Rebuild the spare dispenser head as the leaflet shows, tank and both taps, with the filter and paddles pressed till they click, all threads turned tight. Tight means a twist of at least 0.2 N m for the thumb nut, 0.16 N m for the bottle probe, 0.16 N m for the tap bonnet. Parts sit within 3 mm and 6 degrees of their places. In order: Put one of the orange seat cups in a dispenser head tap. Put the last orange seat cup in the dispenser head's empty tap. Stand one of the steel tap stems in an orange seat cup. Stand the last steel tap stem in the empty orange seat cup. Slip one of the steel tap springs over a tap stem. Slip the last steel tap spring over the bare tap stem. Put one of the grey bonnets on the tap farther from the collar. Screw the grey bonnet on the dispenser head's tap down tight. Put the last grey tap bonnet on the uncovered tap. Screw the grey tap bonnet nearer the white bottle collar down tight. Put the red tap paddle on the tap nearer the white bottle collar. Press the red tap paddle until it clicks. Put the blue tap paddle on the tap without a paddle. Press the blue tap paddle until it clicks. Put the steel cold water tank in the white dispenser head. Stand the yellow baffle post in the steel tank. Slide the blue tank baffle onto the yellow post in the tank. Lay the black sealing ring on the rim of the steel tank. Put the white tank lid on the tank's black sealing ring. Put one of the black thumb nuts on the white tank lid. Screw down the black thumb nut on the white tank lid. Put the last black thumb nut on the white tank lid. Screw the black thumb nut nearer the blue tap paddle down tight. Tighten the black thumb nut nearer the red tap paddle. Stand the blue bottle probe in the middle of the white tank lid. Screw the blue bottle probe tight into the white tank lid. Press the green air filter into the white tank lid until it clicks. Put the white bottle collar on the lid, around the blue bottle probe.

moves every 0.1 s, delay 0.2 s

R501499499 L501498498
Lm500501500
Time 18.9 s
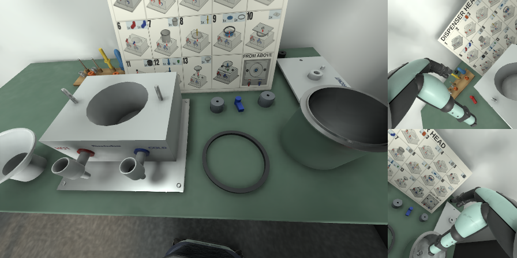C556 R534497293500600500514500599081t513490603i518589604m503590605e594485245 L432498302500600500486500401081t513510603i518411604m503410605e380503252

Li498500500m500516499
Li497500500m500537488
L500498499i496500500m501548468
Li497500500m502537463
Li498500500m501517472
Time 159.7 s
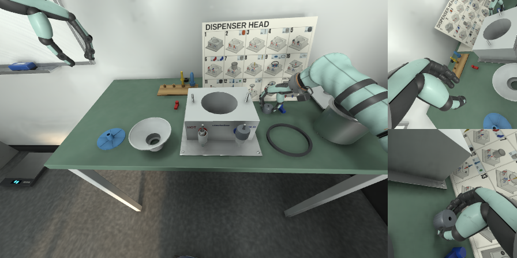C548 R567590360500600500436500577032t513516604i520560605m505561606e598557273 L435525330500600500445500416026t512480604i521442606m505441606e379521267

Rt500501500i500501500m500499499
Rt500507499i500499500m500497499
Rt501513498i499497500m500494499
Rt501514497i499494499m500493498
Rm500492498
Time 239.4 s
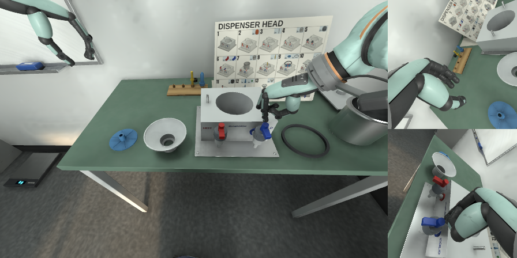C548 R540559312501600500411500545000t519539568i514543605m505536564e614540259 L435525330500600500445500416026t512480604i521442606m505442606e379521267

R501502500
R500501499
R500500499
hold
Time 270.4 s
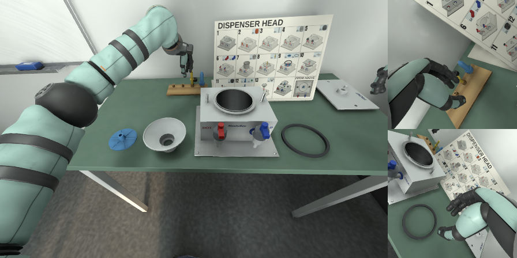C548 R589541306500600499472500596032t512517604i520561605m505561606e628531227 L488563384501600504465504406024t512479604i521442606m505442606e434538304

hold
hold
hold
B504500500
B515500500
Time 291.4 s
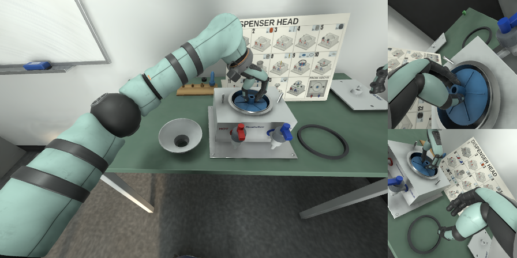C548 R588540306499600499472500596032t512517604i520561605m505561606e627531228 L540566342504600501401504484014t512475604i520449605m506448605e456545303

L497500498504500501500
L496500498504500501500
L497501498
L498501499
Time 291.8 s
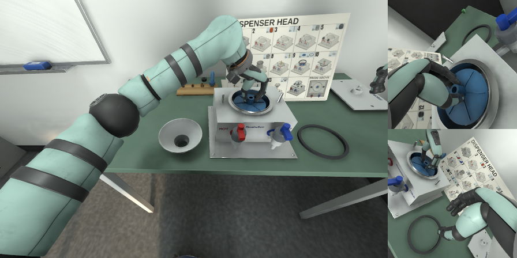C548 R588540306499600499472500596032t512517604i520561605m505561606e627531228 L539567342503600505401504484014t513475604i520448605m506448605e454545303

L499502499
L499503499
L499503499
L498502499
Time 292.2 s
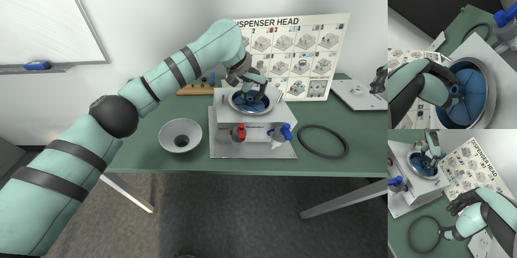C548 R588540306499600499472500596032t512517604i520561605m505561606e627531228 L539569342503600505401504484014t513475604i520448605m506448605e454546303

hold
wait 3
L499498498
L498498498
hold
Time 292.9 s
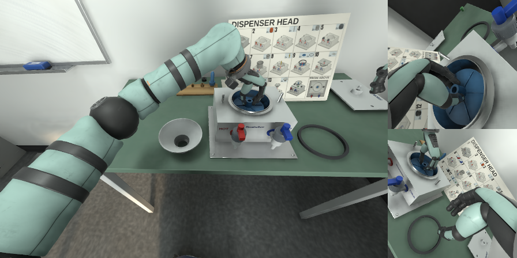C548 R588540306499600499472500596032t512517604i520561605m505561606e627531228 L539570342503600505401504484014t513475604i520448605m506448605e454547303

hold
hold
L499507499
L499516499
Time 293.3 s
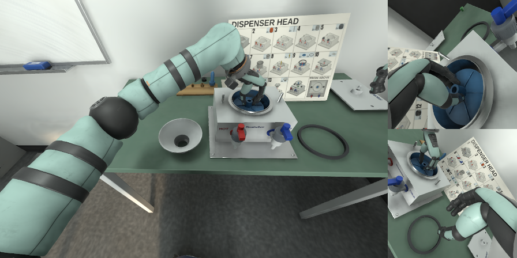C548 R588540306500600499472500596032t512517604i520561605m505561606e627531228 L539570342503600505401504484014t513475604i520448605m506448605e454547303

L499516498
L498512498
L498506499
hold
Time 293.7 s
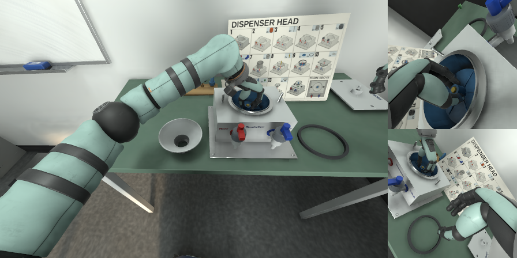C548 R588540306499600499472500596032t512517604i520561605m505561606e627531228 L539577342503600505401504484014t513475604i520448605m506448605e453551303

hold
Lt501494498m500503499
Lt500498500i500501500m500501500
Lt500501500i500499500m500499500
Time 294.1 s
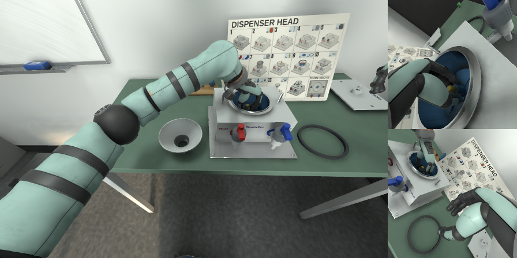C548 R588540306499600499472500596032t512517604i520561605m505561606e627531228 L539577342503600505401504484014t513475604i520448605m506448605e453552303

Lt500501500i500498500
Lt500502500i500498500m500498500
Lt500502500i500497500m500497500
Lt500505500i500494500m500494500
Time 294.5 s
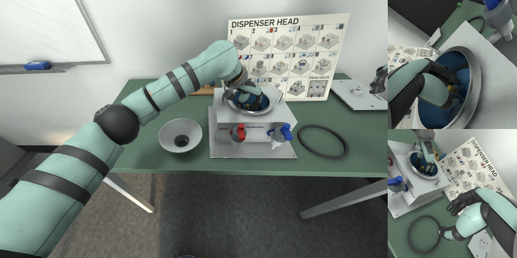C548 R588540306499600499472500596032t512517604i520561605m505561606e627531228 L539577342503600505401504484018t513477605i520447605m506446606e453552303

Lt500503500
hold
Lt500501500
R499499499500501500500t500502500i500497500m500496500 L499497498
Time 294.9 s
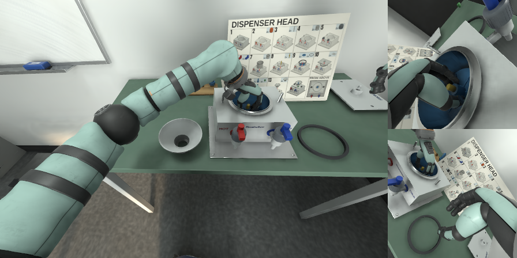C548 R588540306499600499472500596032t512517604i520561605m505561606e627531228 L539577342503600505401504484027t512480605i520441605m506441606e453551303

R499502499500507500500t500505500i500495500m500494500 L499487498
R499506499500514500500 L499475499
R499510498501518499500t500505500i500497500 L498463499
R499515498501519499500m500497499 L496455498500499500500
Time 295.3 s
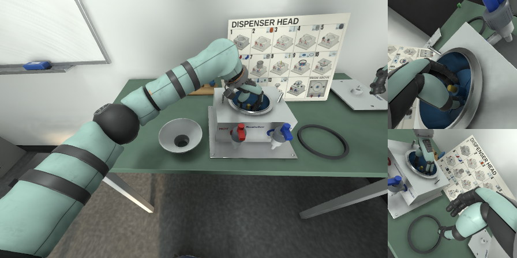C548 R588542306499600499479501598026t512519604i520558605m505557606e627530226 L539574342503600505401504484028t512481605i520441605m506440606e453548303

R498520498500518500500t501510498i500495499m500495498 L485454497500493500500
R499523499500518500500t500501500i500499500m500501500 L471458496500487500500
R498527499500518500500 L459466495499485500500
R498531499500518499500m500503501 L452475494499485501500
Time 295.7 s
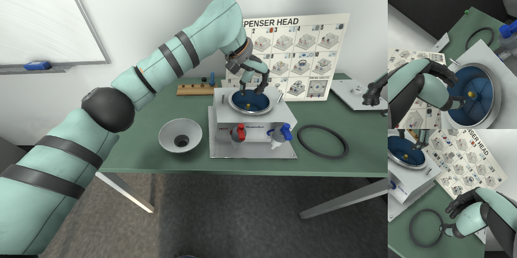C548 R588550306500600500507500600015t513526604i520554605m505553604e627530225 L534555341503600505403504477028t512481605i520441605m506440606e448538304

R499535499501518499500 L449481493499486501500
R499538499501518500500 L447485493498488500500
R499539499500517500500 L446488493498489500500
R499538499500516499500 L446491493498489501500
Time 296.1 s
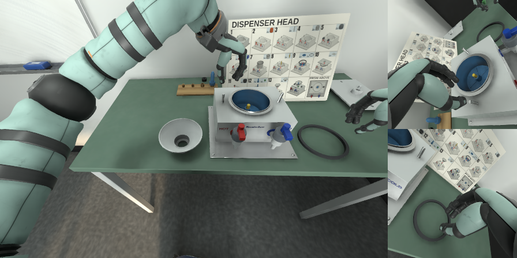C548 R588565306500600501535499594019t512523604i520555605m505556605e628534227 L514545339502600505410503456028t512481605i520441605m506440606e428533303

R499531499500511499500 L445492493498490501500
R499522499500506500500 L445494493498490501500
R499510498 L445495493499490501500
R499502498 L445496492499490501500
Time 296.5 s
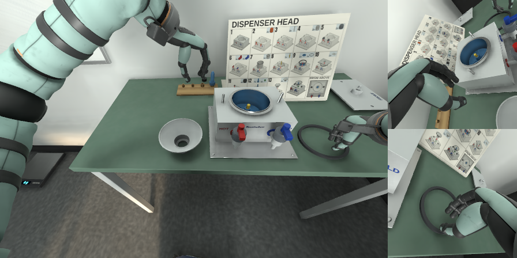C548 R588581306500600501553499585019t512523604i520555605m505556605e628540231 L491542336501600503419503442028t512481605i520441605m506440606e407530295

L445496493498490500500
L445497493498490500500
L445498493498489500500
L446499493499489501500
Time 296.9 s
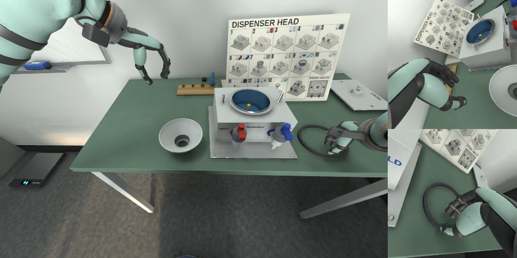C548 R588583306500600501554499584019t512523604i520555605m505556605e628540231 L467540333501600502429502430028t512481605i520441605m506440606e389529283

L449498494499490501500
L454499494498490500500
L463499495499493500500
L474499496500497501500
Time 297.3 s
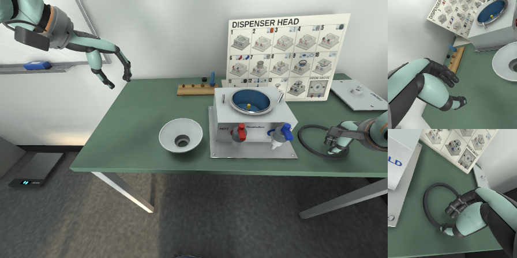C548 R589583306500600501554499584019t512523604i520555605m505556605e628540231 L444540331501600501441501419028t512481605i520441605m506440606e377526266

L486498497
hold
hold
hold
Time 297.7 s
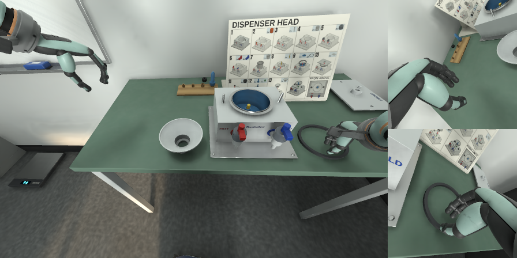C548 R589583306500600501554499584019t512523604i520555605m505556605e628540232 L434540329501600500445501417028t512481605i520441605m506440606e374524260

hold
L500499499
R501498499 L501499499
hold
hold
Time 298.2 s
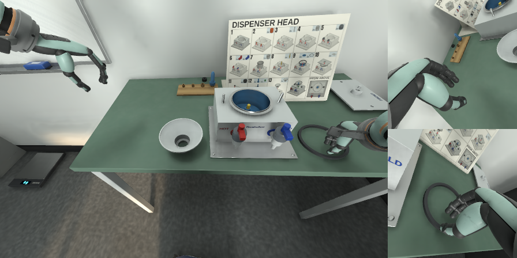C548 R589583306500600501554499584019t512523604i520555605m505556605e628540231 L435540329500600500445500417028t512481605i520441605m506440606e374524261

hold
R500510499
R500520498
R500521498
R500516499
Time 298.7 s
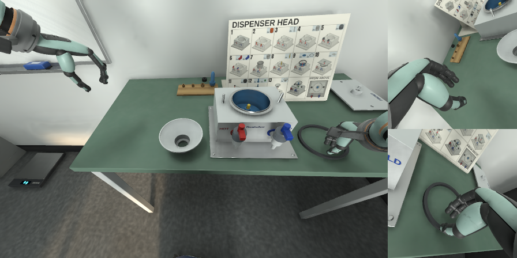C548 R589586306500600500554499584019t512523604i520555605m505556605e629542231 L435540329500600500445500417028t512481605i520441605m506440606e374524261

R500508499
hold
hold
hold
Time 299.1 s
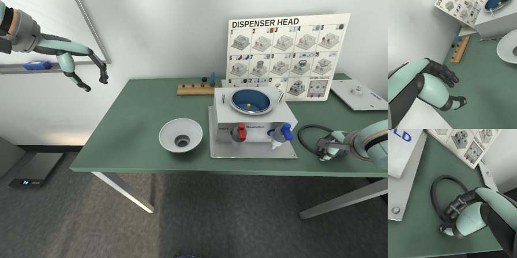C548 R589592306500600500554499584019t512523604i520555605m505556605e628545231 L435540329500600500445500417028t512481605i520441605m506440606e374524261

R500499499 L500499499
R500501499
R500501499
R500502499
Rt500505500i500495500m500495500
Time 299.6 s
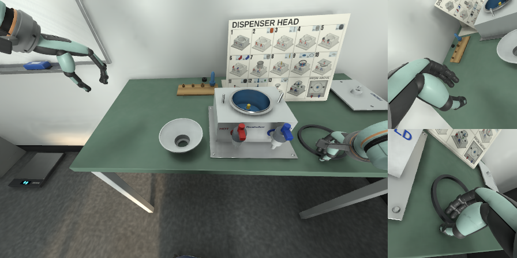C548 R589593306500600501554499584019t512524604i520555605m505556605e629545232 L435540329500600500445500417028t512481605i520441605m506440606e374524261

hold
Ri500495500m500495500
Rt501506500i500495500m500495500
R501502500t501506500i500495500m500495500
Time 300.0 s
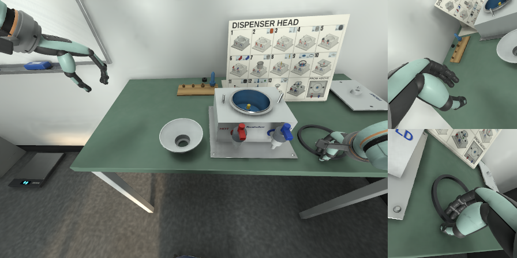C548 R589593306500600500554500584013t512525605i520551605m505551605e629545232 L435541330500600500445500417028t512481605i520441605m506440606e375525261

Rt501507500i500495500m500495500
R501501500t501509499i500494500m500494500
Rt501510499i500495500m500495500
R501502500501500499500t501507498i500498499m500499499
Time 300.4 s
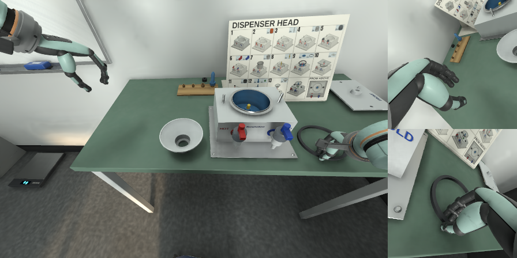C548 R589592306500600500554500584007t512526606i520546606m505546606e629545232 L435541330500600500445500417028t512481605i520441605m506440606e375525262

R501502499t502511497i499497498m500498498
R501502499t502516494i498495497m499496496
Rt502517494i499496497m499494497
hold
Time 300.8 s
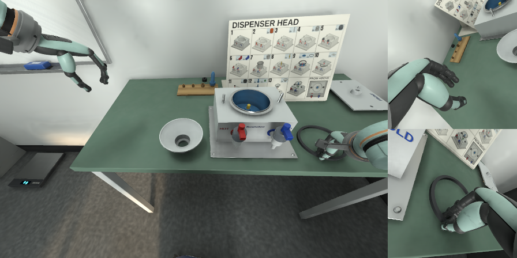C548 R589592306501600501554499584004t512528606i520543606m506545605e629545232 L435541330500600500445500417028t512481605i520441605m506440606e375525261

hold
hold
hold
R501490499
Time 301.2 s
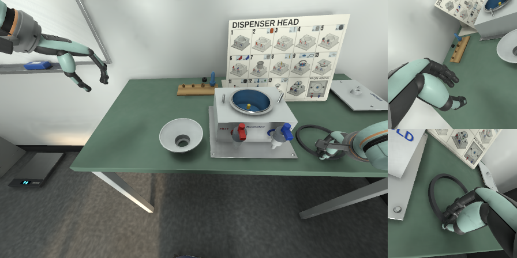C548 R589592306501600501554499584003t512529605i520545605m505545605e629545232 L435540330500600500445500417028t512481605i520441605m506440606e375525261

R500477500
R497464501501498500500
R493454501501494499500t502513496i498494498m500493496
R487450504501490499500
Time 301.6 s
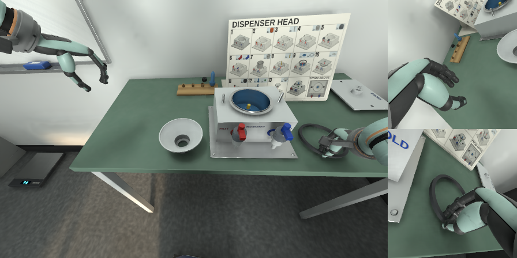C548 R588586306501600501553499585003t512530605i521545605m505546606e628541231 L435540329500600500445500417028t512481605i520441605m506440606e374524261

R481450508502487499500
R475453511502485499500
R470457513502485500500
R465462515503484500500
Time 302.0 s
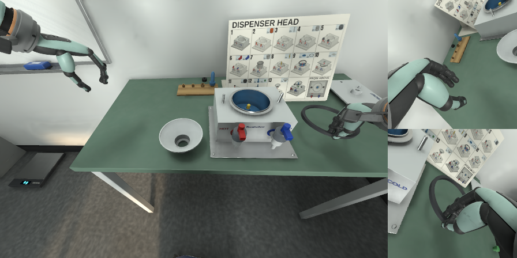C548 R582565309502600504539496592003t512530605i520545605m506546605e626536238 L435540329500600500445500417028t512481605i520441605m506440606e374524261

R461467517503483500500
R458475518503483500500
R457484518504482500500
R460497517504482500500
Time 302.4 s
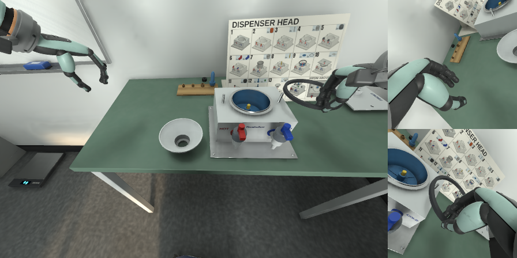C548 R566549317501600507514493599003t512530605i520545605m506546605e618535253 L435540329500600500445500417028t512481605i520441605m506440606e374524261

R464510515504482501500e481527526
R473523512504483501500
R482532508504484501500
R490531503503489501500
